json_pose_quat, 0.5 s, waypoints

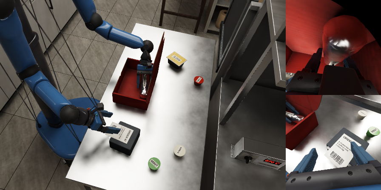R 477 -269 117, 65 40 -64, 63 -76 17, 94. L 548 56 27, 15 -62 -77, 97 23 1, 62. Base. Camera 696 -756 1067, -11 58 -81, 96 26 6
{"right": {"position": [0.477, -0.269, 0.117], "rotation": [0.069, -0.840, -0.340, -0.417], "gripper": 0.094}, "left": {"position": [0.548, 0.056, 0.027], "rotation": [0.269, 0.584, 0.737, -0.209], "gripper": 0.062}, "base": [0.000, 0.000, 0.000]}

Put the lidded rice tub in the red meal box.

{"left": {"position": [0.547, 0.057, 0.046], "gripper": 0.063}}
